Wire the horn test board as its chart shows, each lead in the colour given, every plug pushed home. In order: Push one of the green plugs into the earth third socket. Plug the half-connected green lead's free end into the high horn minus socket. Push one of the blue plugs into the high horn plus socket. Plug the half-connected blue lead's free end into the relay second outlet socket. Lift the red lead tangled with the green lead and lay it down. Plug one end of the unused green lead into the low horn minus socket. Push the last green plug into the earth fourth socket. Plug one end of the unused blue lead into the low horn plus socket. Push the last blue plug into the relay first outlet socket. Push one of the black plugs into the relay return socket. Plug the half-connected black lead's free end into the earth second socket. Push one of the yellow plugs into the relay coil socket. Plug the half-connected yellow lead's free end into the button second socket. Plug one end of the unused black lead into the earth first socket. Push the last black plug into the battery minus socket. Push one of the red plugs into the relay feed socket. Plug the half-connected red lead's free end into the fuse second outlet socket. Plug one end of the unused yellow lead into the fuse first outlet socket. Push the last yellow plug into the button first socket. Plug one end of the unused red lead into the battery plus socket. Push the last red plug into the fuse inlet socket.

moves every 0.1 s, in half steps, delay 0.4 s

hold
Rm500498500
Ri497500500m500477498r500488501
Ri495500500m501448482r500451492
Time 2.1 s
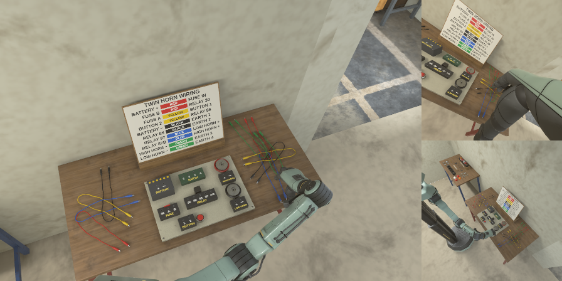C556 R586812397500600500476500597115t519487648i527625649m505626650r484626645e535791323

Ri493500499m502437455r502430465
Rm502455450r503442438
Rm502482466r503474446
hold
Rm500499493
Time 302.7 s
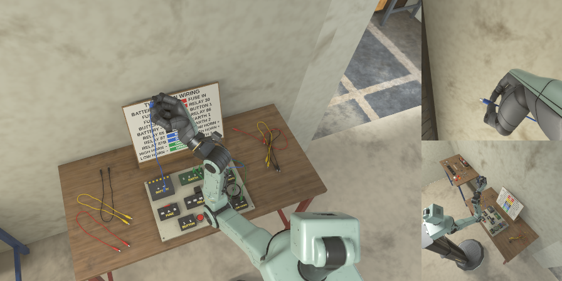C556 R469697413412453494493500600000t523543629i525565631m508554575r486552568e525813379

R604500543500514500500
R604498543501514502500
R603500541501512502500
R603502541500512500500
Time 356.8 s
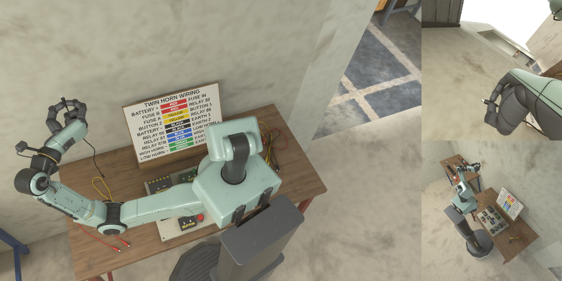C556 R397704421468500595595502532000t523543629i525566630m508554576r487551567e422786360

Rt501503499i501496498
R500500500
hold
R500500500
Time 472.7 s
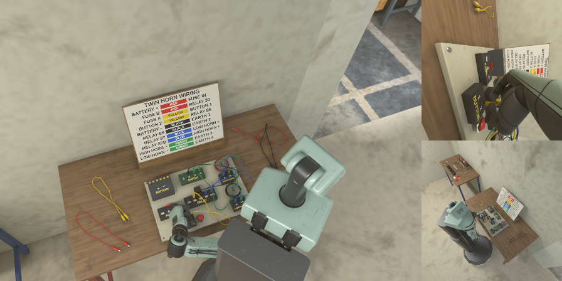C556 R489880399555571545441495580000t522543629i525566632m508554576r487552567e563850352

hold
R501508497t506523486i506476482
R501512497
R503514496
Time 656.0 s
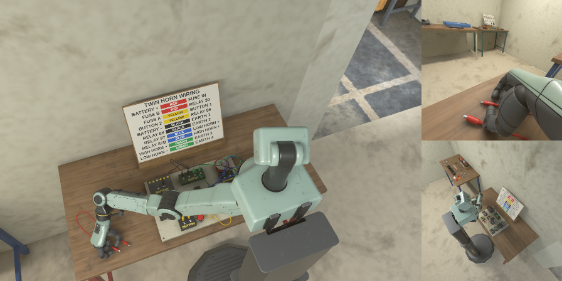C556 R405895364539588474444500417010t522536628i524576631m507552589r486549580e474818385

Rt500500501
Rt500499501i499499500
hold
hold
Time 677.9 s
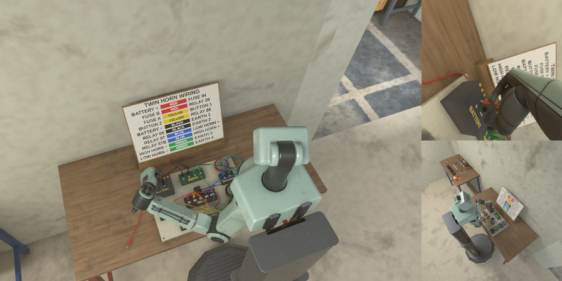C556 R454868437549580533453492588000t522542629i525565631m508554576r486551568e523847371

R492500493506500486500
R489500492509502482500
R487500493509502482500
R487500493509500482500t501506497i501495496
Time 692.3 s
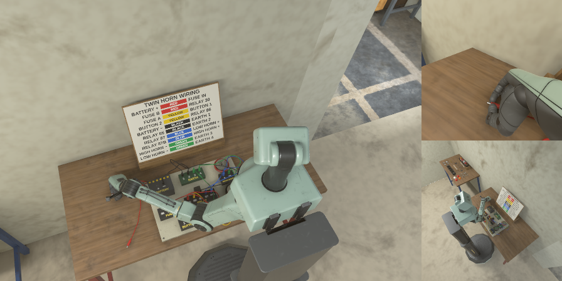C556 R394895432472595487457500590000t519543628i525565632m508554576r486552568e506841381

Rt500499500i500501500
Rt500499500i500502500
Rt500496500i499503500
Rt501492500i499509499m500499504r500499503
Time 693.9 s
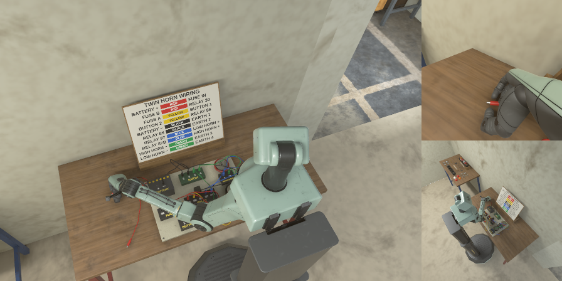C556 R394893432471595487457500590013t523532629i523577630m508552589r486549579e507841381

R521492510495500512500
R509496504497500506500
hold
hold
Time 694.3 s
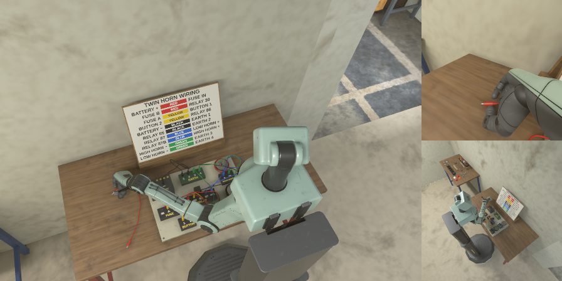C556 R400889435460590481457500590009t522536629i523577630m508552589r486549579e516844380

hold
R500500500
hold
R498504501500494500500
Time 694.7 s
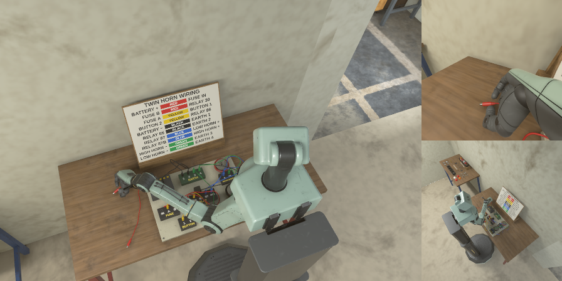C556 R401888435458588480457500590009t522536629i523577630m508552590r486549579e517845380

R495508503500488500500
R492510506500480500500
R488512508500474500500
R488514508500472500500
R490516507500476500500
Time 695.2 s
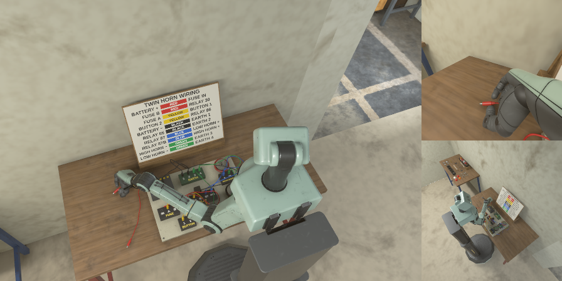C556 R400889435459588478453500588009t522536629i523577630m508552590r486549579e517845381

R494518505500484500500
R496518502
R498514501
R500510500
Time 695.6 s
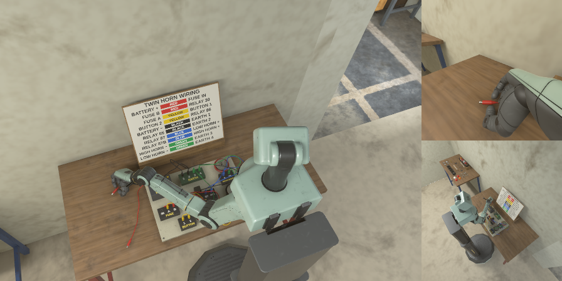C556 R398893437464589471437500578009t522536629i523577630m508552590r486549579e513843386

R500508500500500500500
hold
hold
R500506500500500500500
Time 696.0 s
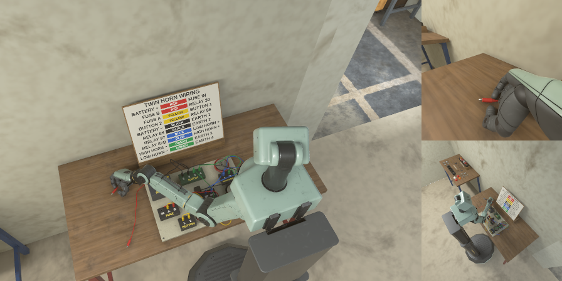C556 R398895437465588470435500576009t522536628i523577630m508552590r486549579e512842387

hold
hold
hold
hold
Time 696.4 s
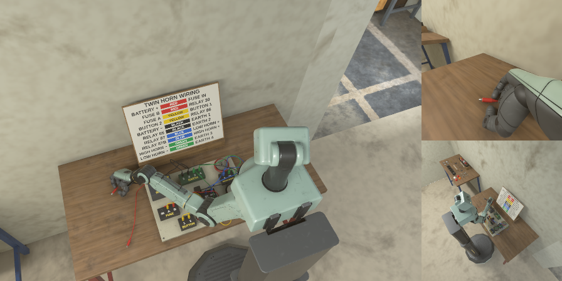C556 R398895437465588469434500575010t523536628i523577630m508552590r486549579e512842387

Rt499501501
hold
hold
R500496500
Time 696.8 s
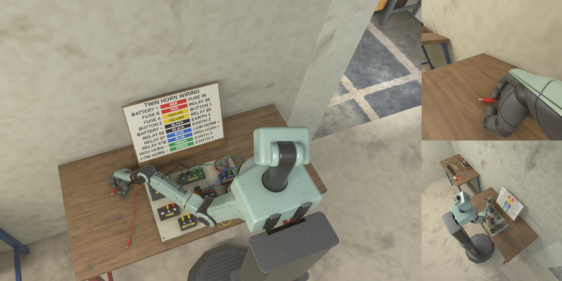C556 R398895437465588469434500575010t523536628i523577630m508552590r486549579e512842387

R499488498501500497500
R493484499509500491500
R488488499516500483500
R488498499516500483500t501500499
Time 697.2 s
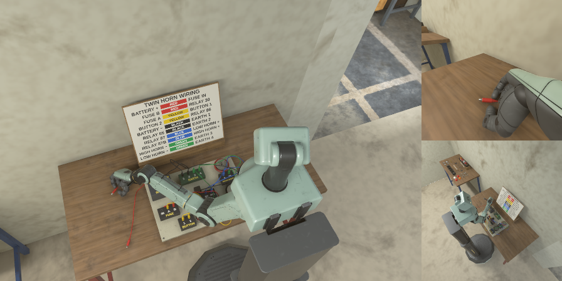C556 R398895437465588469434500575009t522536629i523577630m508552590r486549579e512842387

R491510500511500487500
R496516500
R498514501
R500508500
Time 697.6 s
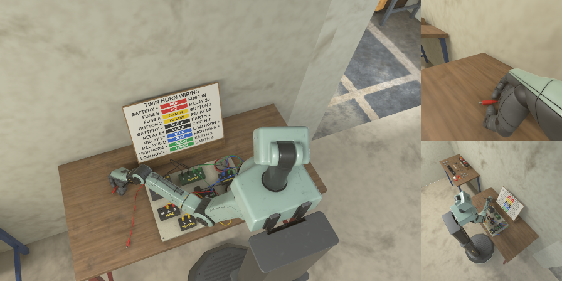C556 R396893437474594477434500575009t522537629i523577630m508552590r486549579e508841387

hold
Rt499499501
hold
hold
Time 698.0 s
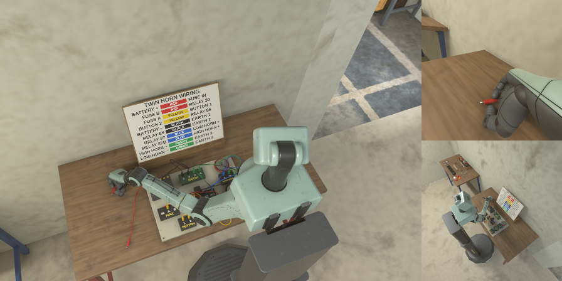C556 R395895437476595479434500575008t523537628i523576630m508552590r486549579e507840387

hold
Rt499500501i500499500
Rt500504501i501495501
hold
Ri501495500
Ri500495500
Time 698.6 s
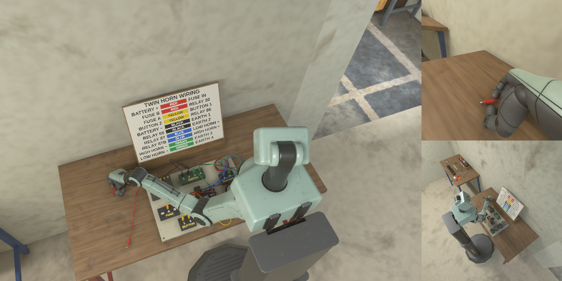C556 R395895437476595479434500575008t522537628i523576630m508552590r486549579e507840387

Ri500495500
R501506502t499502500i500495500
Rt500503500i501495500
Rt499500500i500499499
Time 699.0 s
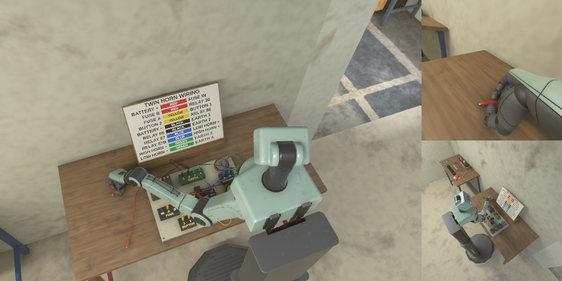C556 R395895437476595479434500575001t523540628i525570631m508552590r486549579e507840387

Rt500502499i501498498m500500499r500500499
Rt500504498i501496497m500500496r500500496
Rt500505498
R500504500m500500496r500500497
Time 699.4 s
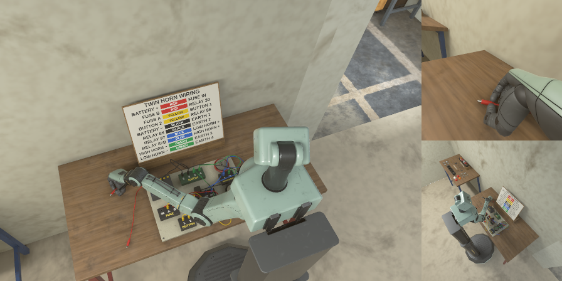C556 R395895438476595480434500575000t523541628i525566631m508552590r486549579e507840387

R500502500t500505499i501495498m500500496r500500497
R500498500m500500496r500500497
R500492500m500500496r500501497
R500484500m500500496r500501497
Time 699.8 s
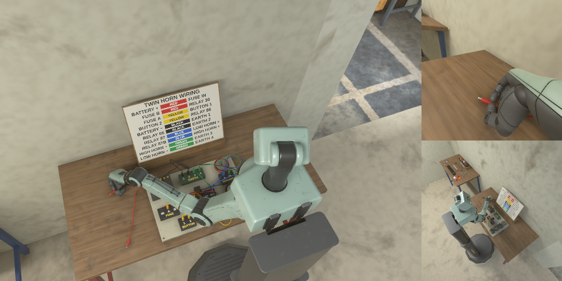C556 R396896437476595479434500575000t523542627i525565630m508552585r486549575e507840387

R500478500t500503499i499498500m500500496r500501497
R501474502m500501498r500501498
R501470502m500501500r500501500
R500470500m500501502r500500501
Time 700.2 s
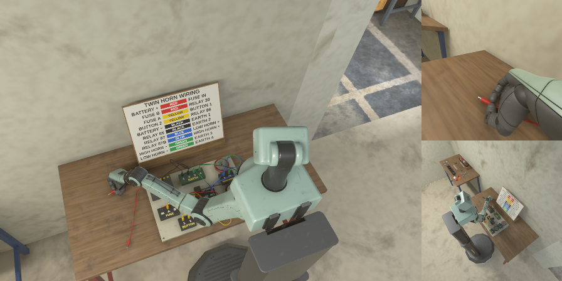C556 R395894437476595479434500575000t523542628i526564630m508552580r486550571e507840387

R500476500m500500502r500500502
R500484500
R500492500
hold
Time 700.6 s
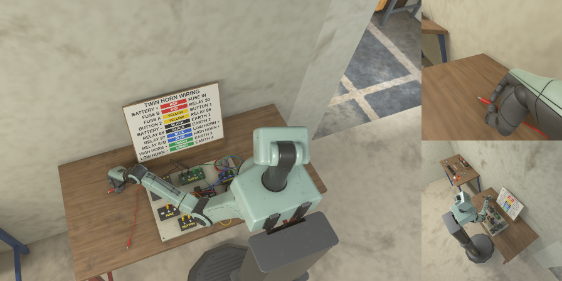C556 R396888438476595480434500575000t522542629i525565631m508553579r486551570e507840387

hold
R500512500
R500526500
R500538500
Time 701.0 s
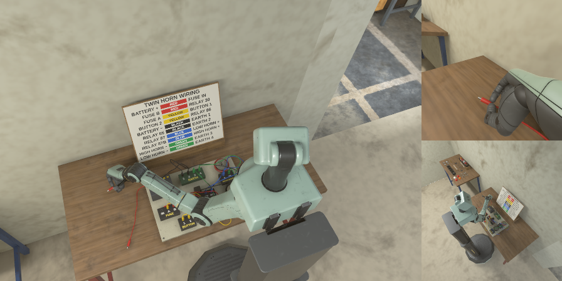C556 R396886437476595479434500575000t522542629i525565631m508553580r486551571e507840387

R500540500
R500530500
R500518500
hold
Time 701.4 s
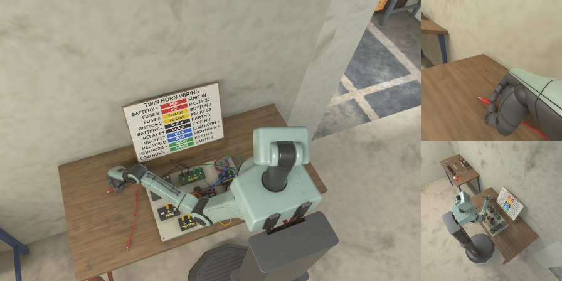C556 R396891437476595479434500575000t522542629i525565631m508553580r486551571e507840387

R500502500
Rt501502499i500498499
Rm500500501
hold
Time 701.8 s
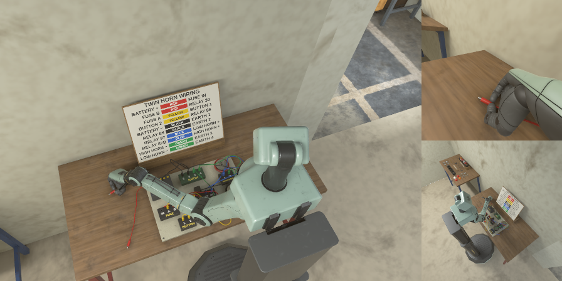C556 R395895437476595479434500575000t522542629i525565631m508553580r486551572e507840387

Rt500501500i500499500m499500500
Rt499500500i500501500m500500499
Rt500499500
Rt500498500i500501500
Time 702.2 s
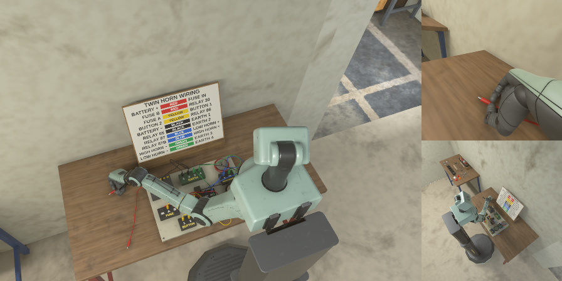C556 R395895437476595479434500575000t523542628i525565631m508553581r486551572e507840387

Ri500501500
Rt500496500i499504500
Rt500492501i499509500m500500503r500499502
Rt500489501i499511500m500500506r500498505
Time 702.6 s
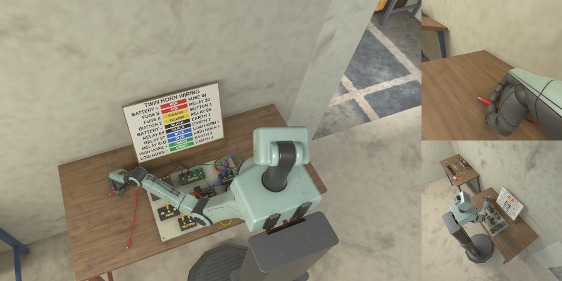C556 R395895437476595479434500575000t522542628i525566631m508553580r486551572e507840387

Rt500490501i499510500m499500507r500499506
Ri499504500m499500506r500499505
Rt500498501m500500504r500500504
Rt500503500i500499500
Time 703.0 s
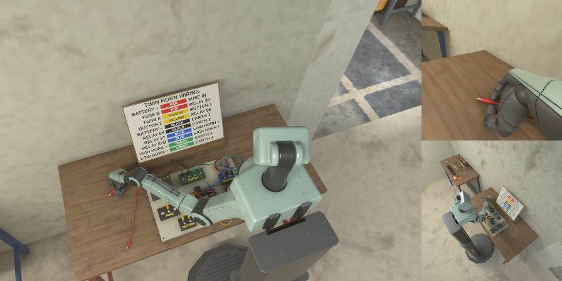C556 R395895437476595479434500575010t523535628i524574631m508553583r486549574e507840387

Rt499504500
Rt499505500i500499500
Rt500501499i501498499r500500499
Rt500503499i501495498m500500497r500500497
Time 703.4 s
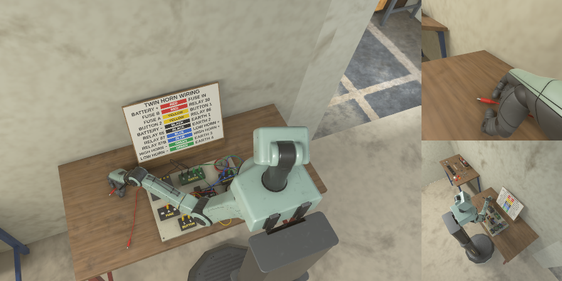C556 R395895437476595479434500575016t523530629i523578631m508552589r486549580e507840387

Rt501503499i501494498m500500496r500500496
Rt500504499m500500496r500500496
R503496501498500501500t500500501i499504502m500500503r500500503
R506492503497500504500i499505502m500500503
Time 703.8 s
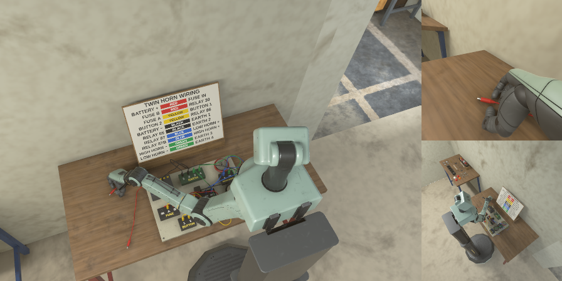C556 R395895437476595479434500575011t522534628i524576630m508553588r486549579e507840387

R512486505493500508500
R516482505490500512500m500500501
R517480507490500512500
R517480507490500512500
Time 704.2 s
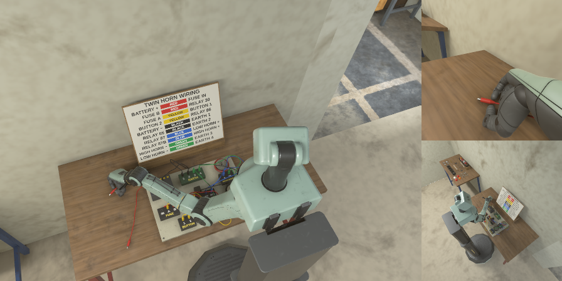C556 R396894438475594479434500575009t523536628i524576631m508552588r486549579e508840387

R512484505491500509500
R508492503494500505500
R503496501
hold
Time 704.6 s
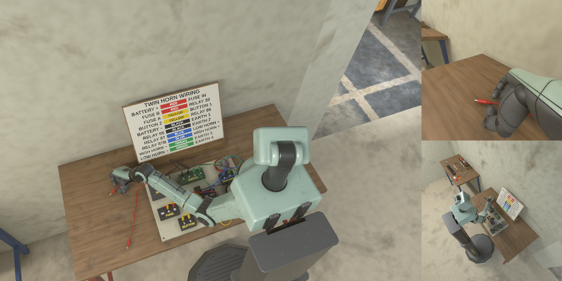C556 R399890439467590472434499575010t523536629i523577631m508552589r486549580e513842387

hold
hold
hold
hold
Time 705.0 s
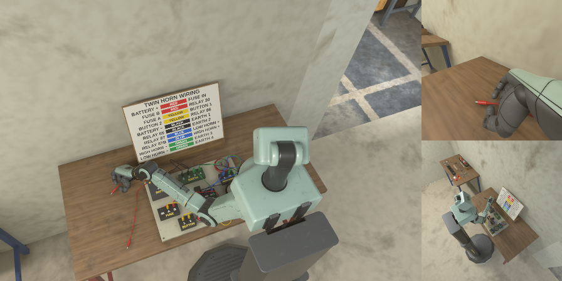C556 R400889439465588469434500575010t523536629i523577631m508552589r486549580e514842387

hold
R495504498502502499500
R488508495503502496500
R480514492504502495500
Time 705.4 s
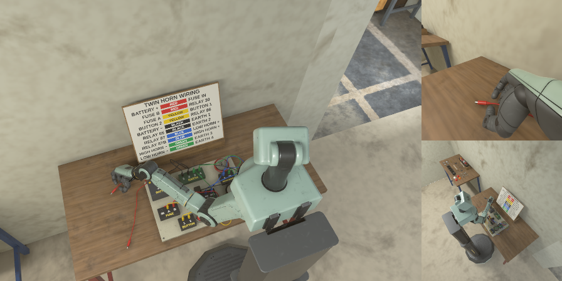C556 R400889439465588469434500575010t523536629i523577631m508552589r486549580e514842387

R476520492505504493500
R481522494
R487520496504502498500
R495516498
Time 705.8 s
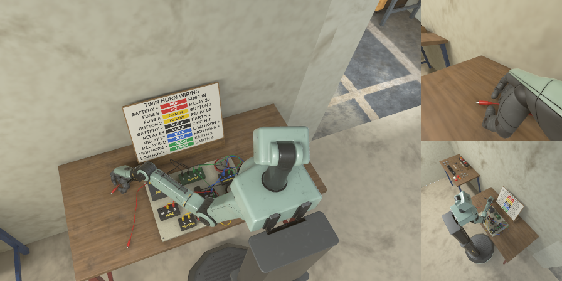C556 R398891438466590472435500576010t523536629i523577631m508552589r486549580e512842387

R499512498
hold
hold
hold
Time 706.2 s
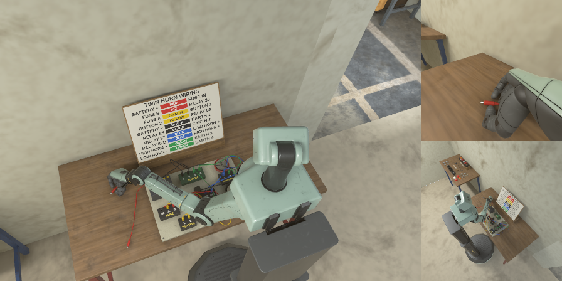C556 R394895438468591474437500577010t523536629i523577631m508552589r486549580e509841387

Rt499500501
hold
hold
hold
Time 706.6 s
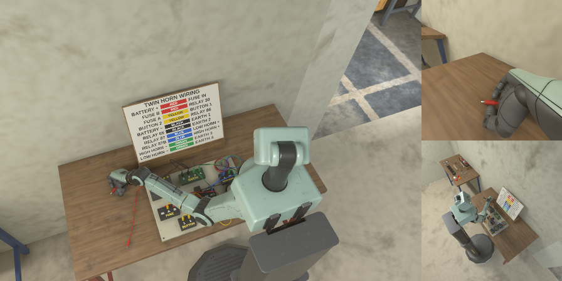C556 R394895437468591474437500577010t523536628i523577631m508552589r486549580e509841387

hold
Rt499501501i500498500
Rt500504500i501495500
hold
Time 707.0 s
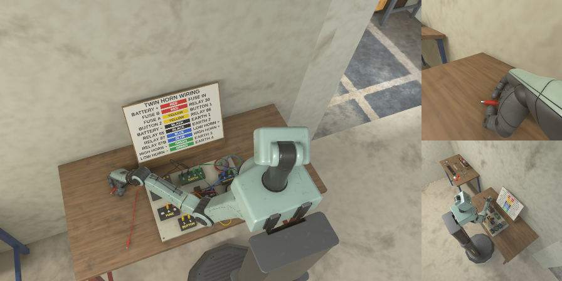C556 R394895437468591474437500578010t523536628i523577631m508552589r486549580e509841387

Ri501495500
R500506500i500495500
Rt499502500i500495500
Ri500495500
Rt499503501i501495500
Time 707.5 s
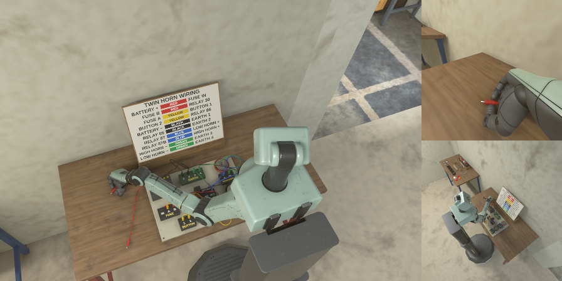C556 R394895437468591474437500578005t523539628i524572631m508552589r486549580e509841387

Rt499500500i500499499r500500499
Rt500504499i501497498m500500498r500500498
Rt500506498i501494497m500500496r500500496
hold
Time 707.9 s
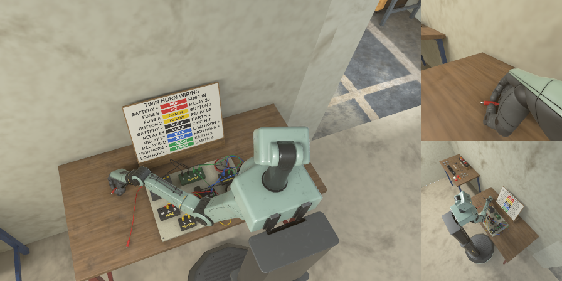C556 R394895437468591475437499578000t523540628i525567631m508552589r486549580e509841387

Rt500506498m500500496r500500497
R500504500m500500496r500500497
R500502500m500500496r500500497
Rm500500496r500501497
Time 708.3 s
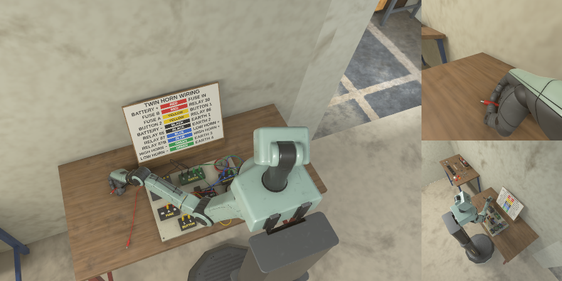C556 R394895437468591474437499578000t523541628i525565630m508553586r486549577e509841387

R500500500m500500496r500501497
R500494500
R500486500t500505498m500501497r500501497
R502478499t500503499i501497499r500501497
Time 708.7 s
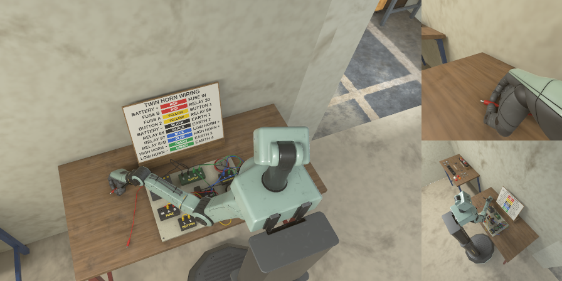C556 R394895437468591474437500577000t523541628i525565630m508553581r486549573e509841387

R502476499i500498499m500501500r500501499
R500472500m500500502r500500501
R500470500m500499503r500499502
R498474501r500499502
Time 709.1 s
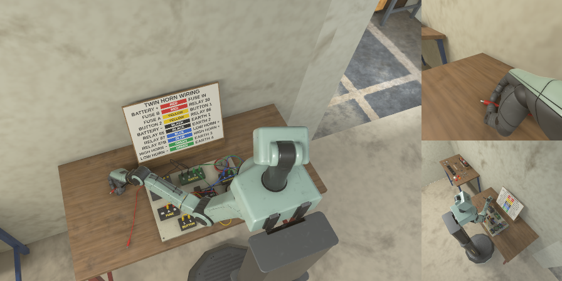C556 R394893438468591475437500577000t523542629i525565631m508553577r486551570e509841387

R500482500
R500490500
hold
hold
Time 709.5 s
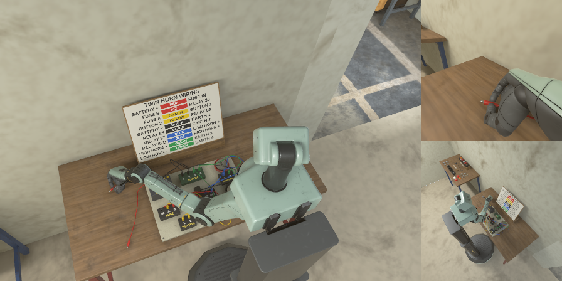C556 R395887437468591475437499577000t523542629i525565631m508553579r486550570e509841387

hold
R505490497503500496500i501496498m500500501
R513478495507502492500t500504498m500501500r500500499
R526458493513506486500t500505498i501495498m500501498r500501498
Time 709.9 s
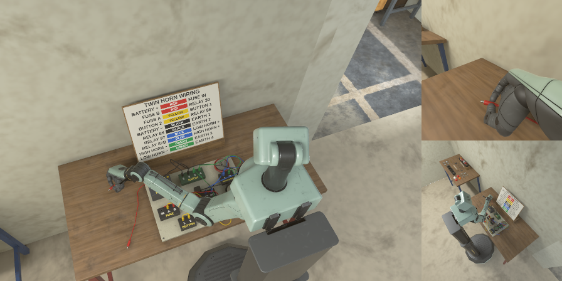C556 R394885437468591474437500577000t523542629i525565631m508553579r486550571e509841387

R537444490518510482500t500506498m500501497
R545430486523512479500t500507497i501494497r500501498
R548424484525512474500i501493496m500500498
R551422485524514472500t501508496i502492495
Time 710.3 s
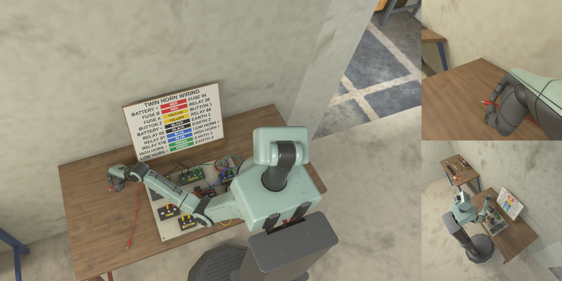C556 R397882437472593478438499578000t523542629i525565631m508553580r486550571e510841385

R553424486523516470500t501509496i502491495r500500499
R561438487524516467500t501510495i502490494
R570456491526516464500
R580478494526516459500
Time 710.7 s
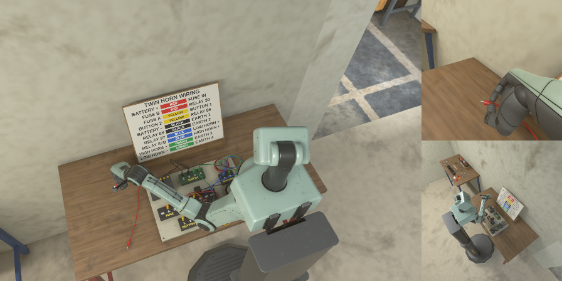C556 R407867435486599497445495583000t523542629i525565631m508554576r486551568e509842381

R591496498526518455500
R597506499527520452500
R595512500525518453500
R581518501519516459500
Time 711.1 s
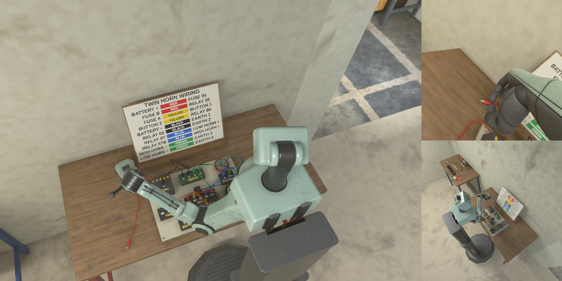C556 R423855434510598516454490588000t523542629i525565631m508554576r486551568e508842376

R565522500515514468500
R540526499510508477500
R521530501504504487500t501509496i501492496r500501500
R507530501502502495500t501508496i501493496
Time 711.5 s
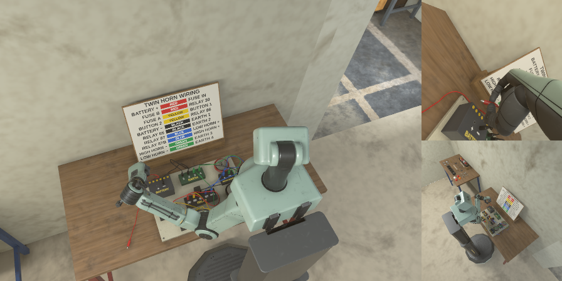C556 R444856434543585530462487592000t523542629i525565631m508554576r486551568e512844372

R503528501t500505498i500495498
R500520500t501505498
R500514500
Ri501495497
